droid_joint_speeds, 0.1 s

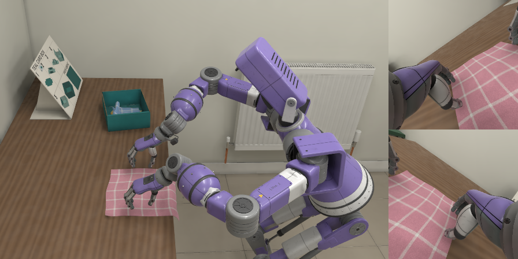R joints 134 38 -108 101 50 -58 80, 640 -107 46, 12 5 -99, 99 0 12, 50, tips 15 15 124, 21 80 125, 4 80 125, -13 77 122. L joints 116 40 -85 101 44 -69 69, 640 108 45, 12 -5 -99, -99 -1 -12, 51, tips 15 -15 125, 21 -80 125, 4 -81 126, -12 -77 122. Torso joints 276. Base. Camera 608 1202 1051, -11 -84 -54, -99 9 6

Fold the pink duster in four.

[-0.28, 0.60, 0.06, 1.13, -1.29, -0.21, 0.81, 0.45, 0.000, 0.000, 0.000, 0.000, 0.000, 0.000, 0.000, 0.000, 0.000, 0.000, 0.000, 0.000, -0.38, 0.59, 0.05, 1.12, -1.03, 0.01, 0.70, 0.46, 0.000, 0.000, 0.000, 0.000, 0.000, 0.000, 0.000, 0.000, 0.000, 0.000, 0.000, 0.000, -0.002, 0.000, 0.000, 0.00]
